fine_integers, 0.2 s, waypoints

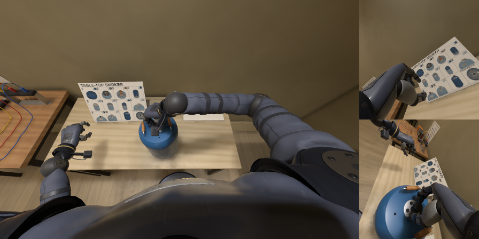R 390 54 332, 0 0 -100, 59 81 0, 36, tips 14 20 124, 24 70 125, 7 71 125, -9 40 59, -21 40 54. L 458 408 261, 58 0 -82, -82 0 -58, 17, tips 16 -25 124, 15 -69 125, 7 -44 74, -10 -40 65, -21 -40 59. Base. Head -10 60. Camera 115 -11 824, 49 -9 -87, -17 -98 0
39049,5369,33238,-9776,-29849,44,3621,1431,1958,12401,2446,7010,12496,689,7147,12541,-926,3964,5899,-2135,3990,5352,45780,40763,26071,-18749,18686,-5964,1656,1556,-2475,12446,1529,-6908,12533,657,-4353,7432,-993,-3974,6546,-2104,-3951,5936,0,0,0,-1738,10477

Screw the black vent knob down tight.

39044,5272,33227,-2948,-31276,46,3674,1457,2011,12398,2346,7210,12496,694,7295,12539,-926,3864,6199,-2135,3890,5852,45800,40705,26077,-18748,18690,-5948,1648,1547,-2396,12403,1501,-6909,12493,650,-4365,7398,-999,-3958,6549,-2070,-3954,5937,-3,0,-4,-1718,10454
